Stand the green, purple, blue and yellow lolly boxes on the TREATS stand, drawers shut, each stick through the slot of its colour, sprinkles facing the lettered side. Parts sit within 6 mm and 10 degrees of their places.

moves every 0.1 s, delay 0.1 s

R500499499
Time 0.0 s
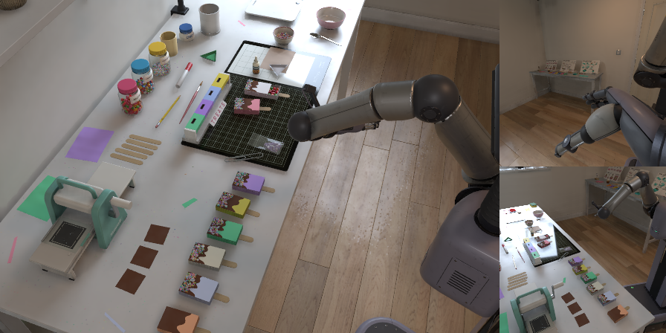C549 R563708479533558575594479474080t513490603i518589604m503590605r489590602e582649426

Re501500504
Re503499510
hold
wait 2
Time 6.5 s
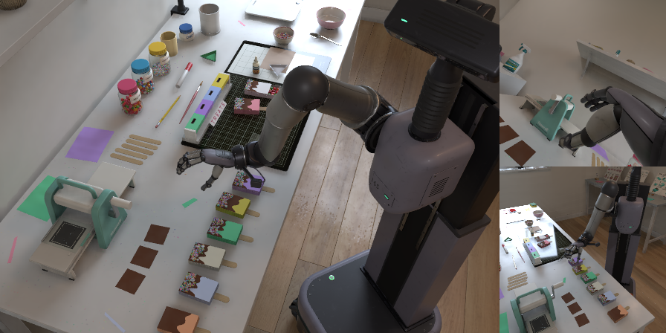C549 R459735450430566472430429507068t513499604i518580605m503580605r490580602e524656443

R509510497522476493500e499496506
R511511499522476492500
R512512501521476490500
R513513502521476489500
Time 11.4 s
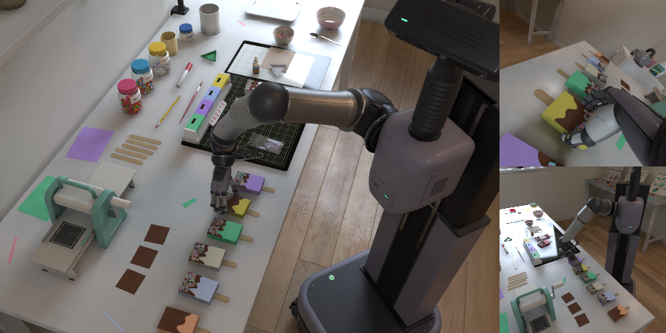C549 R481774461523597490461500408054t514505604i518572605m503572605r490572602e506674453

Rt501512500i500493500m500494499r500496500
Rt501515500i500492501m500493499r500496499
Rt500517500
Rt500519499
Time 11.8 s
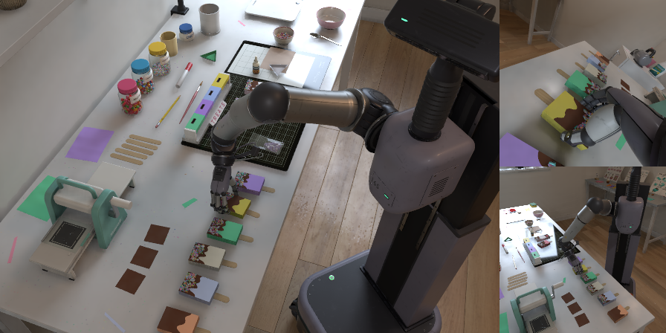C549 R481774461523597490461500408051t515506605i518570606m503570605r489569602e506674453

hold
hold
R501489502
R502477506501500501500
R504464517503499507500
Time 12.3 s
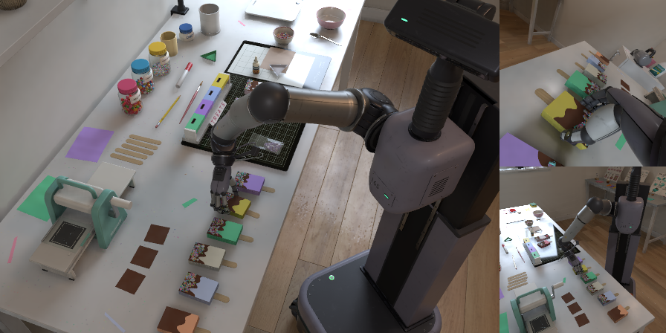C549 R481773461524597490461500408051t515507605i518570606m503570605r489569602e506674453

R506456528505499513500
R507455542507499519500
R508458551509499522500
R508463558509499523500
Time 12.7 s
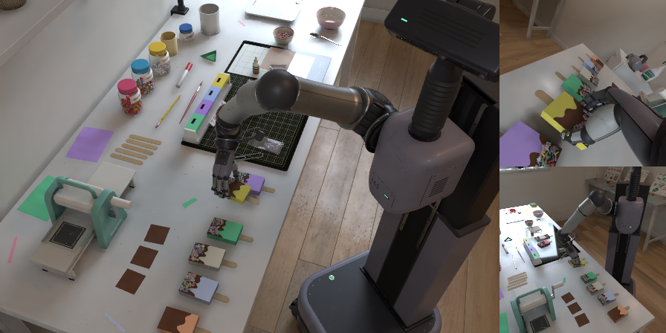C549 R482762468513599494462500408051t515507605i518570606m503570605r489569602e511664453

R508468561510499523500
R508472563510499522500
R508475565510499522500
R507478566510498523500
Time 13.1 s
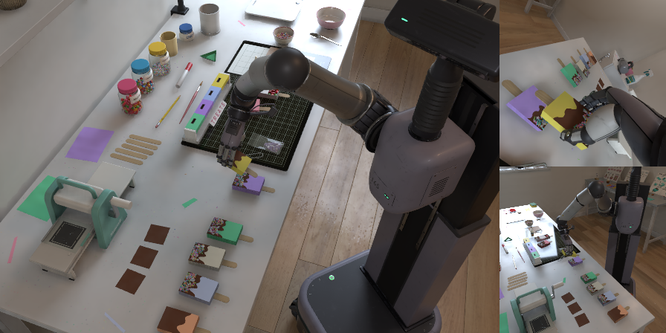C549 R484751487488599504463499407051t515507605i518570606m503570605r489569602e516656460

R506480566510498523500
R505482567510499523500
R504484567510499523500
R504485568510499523500
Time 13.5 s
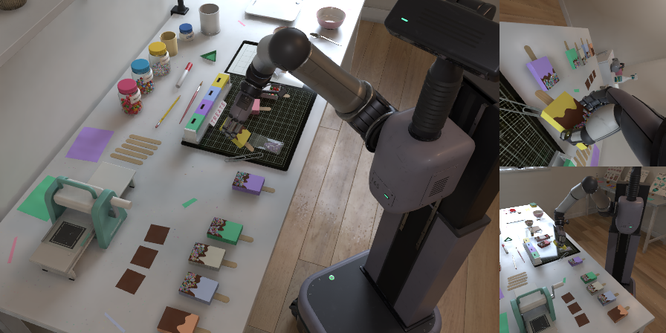C549 R485744509464592514464500407051t515507605i518570606m503570605r489569602e517652473

R503487568510499523500
R502488568510499523500
R500489568510499523500
R499490568510499523500
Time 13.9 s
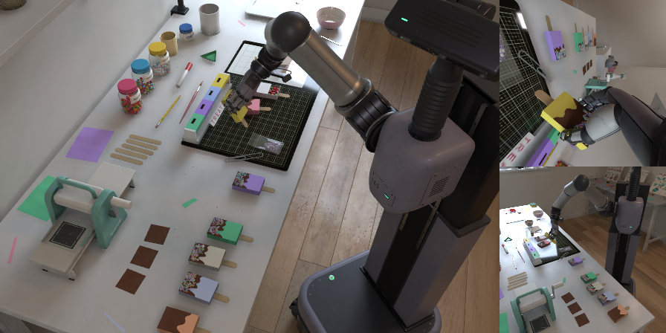C549 R485739530442578522465501406051t515507605i518570606m503570605r489569602e519653489

R497490569510499523500
R495491569510499523500
R493493568510499523500
R490495567510499523500e512540550
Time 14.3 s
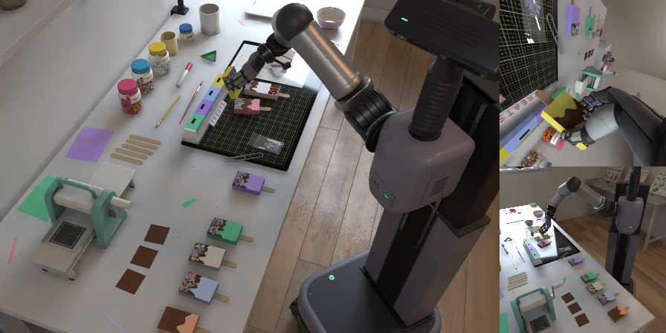C549 R484736553424559528466502406051t515507605i518570606m503570605r489569602e523659507

R487496565509500523500e512546547
R483498559508500521500e513547542
R481501550507500517500
R482505536505500511500
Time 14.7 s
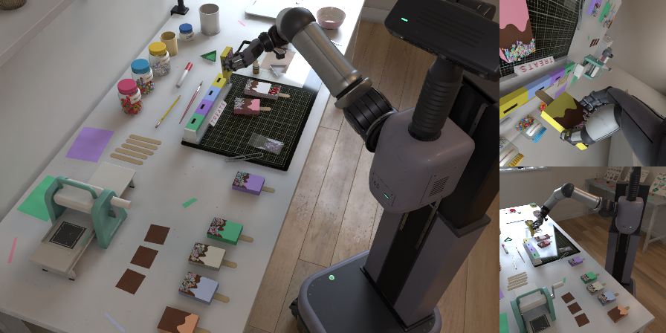C549 R480734574413536532467504406051t515507605i518570606m503570605r489569602e527672522

R485509523
R490510512e502524511
R494510505e499517505
R498508501e498512503
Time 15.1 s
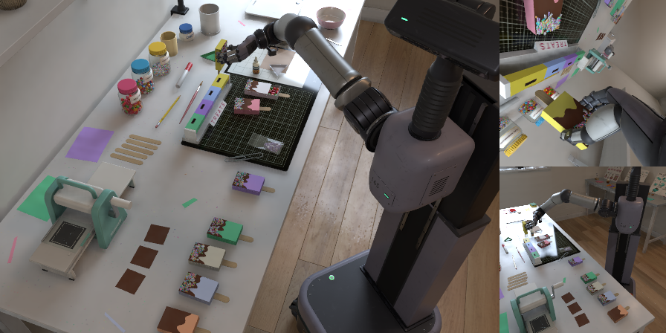C549 R475736584409526533467504406051t515507605i518570606m503570605r489569602e530682529

R499506499
hold
hold
hold
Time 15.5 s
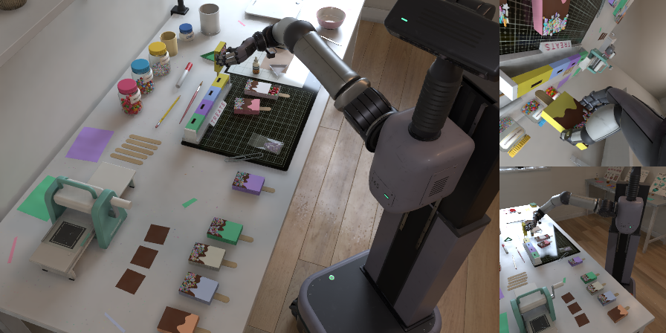C549 R474738584409526533467505406051t515507605i518570606m503570605r489569602e530685529

hold
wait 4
R501496495
R502495492
R502497491
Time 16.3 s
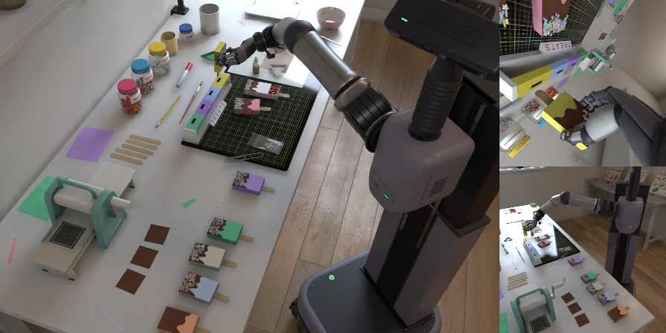C549 R474738584410526534466505406051t515507605i518570606m503570605r489569602e530685529

R502502492
R501505495
R501506497
R500507498
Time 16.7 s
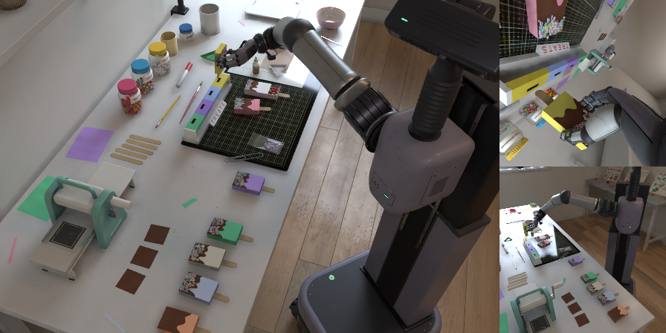C549 R474739582410526534466505406051t515507605i518570606m503570605r489569602e529683528

R500509499
R499513500500499499500
R498517500499499498500
R497520500499499496500
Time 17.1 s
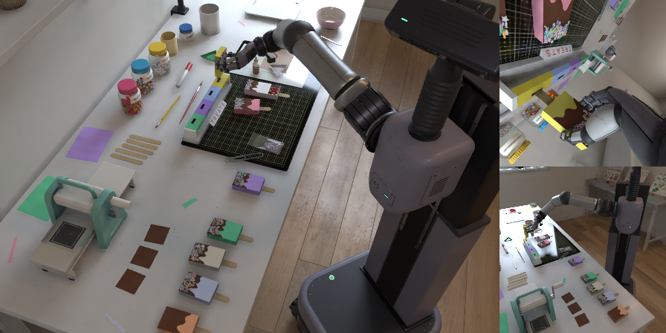C549 R474742582409527533467505406051t515507605i518570606m503570605r489569602e529685529

R497521500499499496500
R499518499
R499514500
R500508499
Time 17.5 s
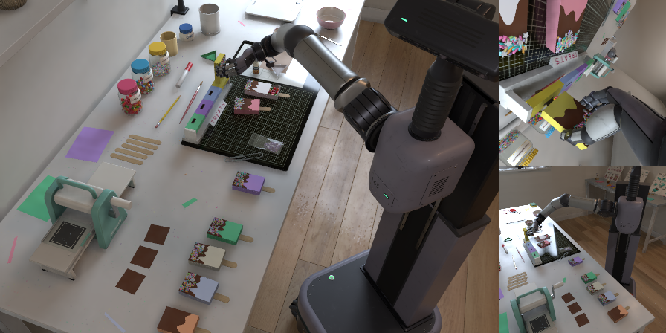C549 R474749582410530532468505405051t515507605i518570606m503570605r489569602e530689531

hold
hold
hold
hold
Rt497494500i500507500m500510500r500511500
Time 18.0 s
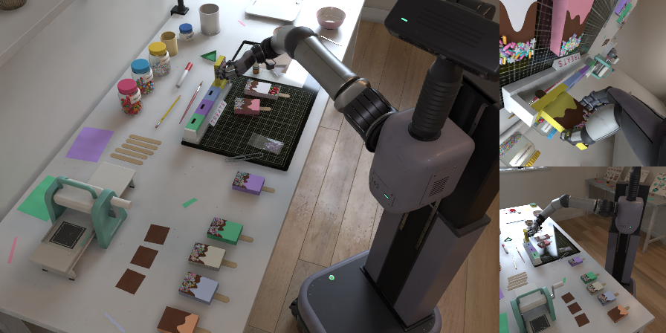C549 R473750582410530532468505405051t515507605i518570606m503570605r489569602e531691531

Rt496492499i500511499m500515499r500517499
Rt497489499i500512499m500515499r500517498
Rt499495499i500504499m500504499r500503499
Rt500501500i500497500m500495500r500494501
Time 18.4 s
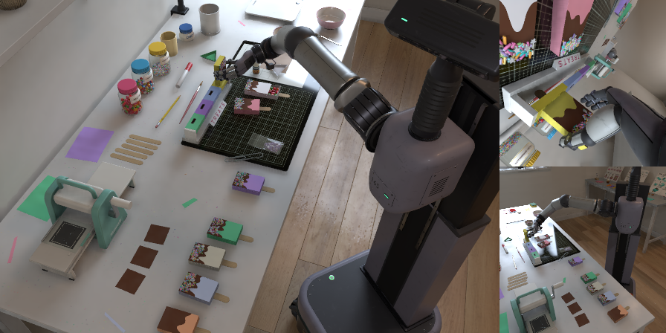C549 R473750582410531532468505405072t512498605i518582606m503584605r489586601e531691531

Rm500493501r500492502
Rt500503500i500497500m500495501r500494501
Ri500498500
hold
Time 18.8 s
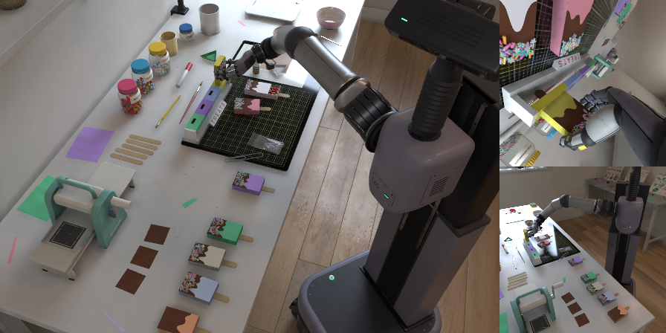C549 R473750582410531532468505405063t512501605i518577606m503577605r489577602e531691531

Rt499500500m500499500
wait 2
R510497494
R519494488500499498500
R523491470498500494500
R519489453496500490500
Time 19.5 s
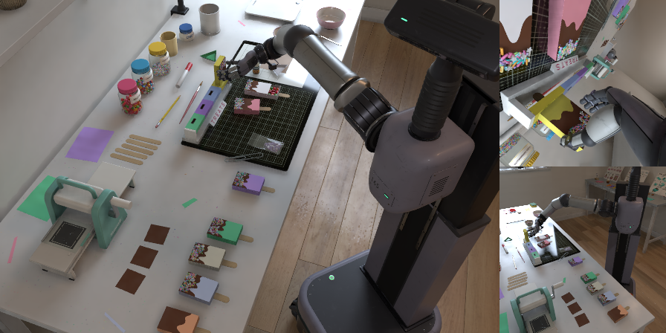C549 R477750580410531531468505405062t511501605i518576606m503576605r489577602e530689531

R511489437495501486500e478449461
R504490428494501484500
R499492424494500483500
R496494423493500483500
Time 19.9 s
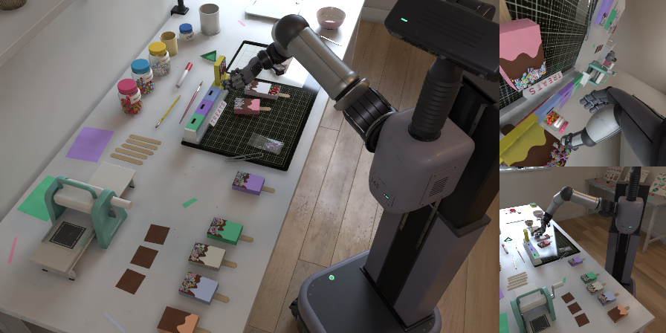C549 R480747562416545531468504406062t511501605i518576606m503576605r489577602e523675520

R494496423493500483500
R492497423493500483500
R491497423493500482500
R490497423493500482500e496474441
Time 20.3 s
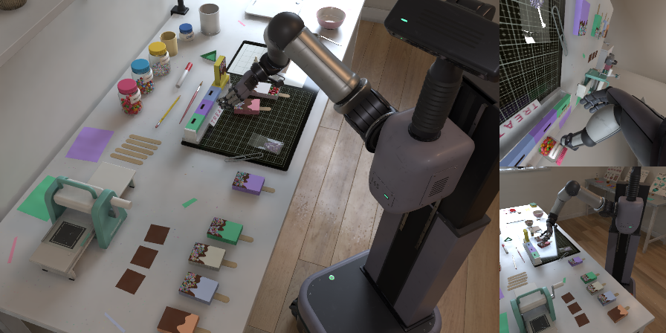C549 R478746538426561527468503405062t511501605i518576606m503576605r489577602e518662503

R490498424493501482500
R490498425493501483500
R490498425493501483500
R489499425493500483500
